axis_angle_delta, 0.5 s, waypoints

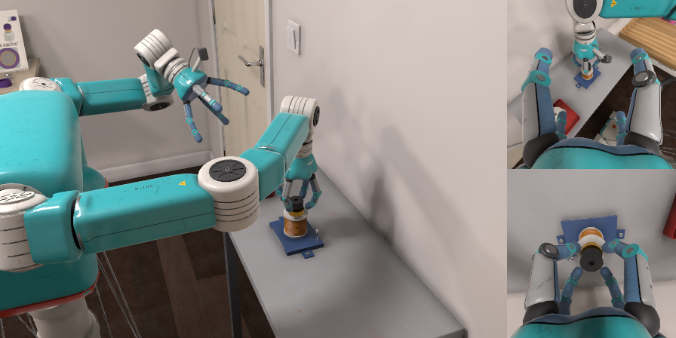R 564 -99 104, -2 2 -100, 78 63 0, 46, tips 0 -30 123, 30 0 123, 0 30 123, -29 0 123. L 438 27 286, 51 -63 -58, -28 -76 58, 126, tips 0 72 123, 73 0 123, 0 -72 123, -73 0 123. Base. Camera 211 -918 711, 26 82 -51, 95 -32 -4

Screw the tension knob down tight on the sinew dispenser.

right position: 0.0 0.0 0.0; rotation: 0.01 -0.03 -1.00 1.6; gripper: 3.5; thumb: 0.0 0.7 0.0; index: -0.7 0.0 0.0; middle: 0.0 -0.6 0.0; ring: 0.6 0.0 0.0
left position: 0.1 0.0 0.0; index: -0.1 0.0 0.0; middle: 0.0 0.0 0.0; ring: 0.0 0.0 0.0
base: 0.0 0.0 0.0
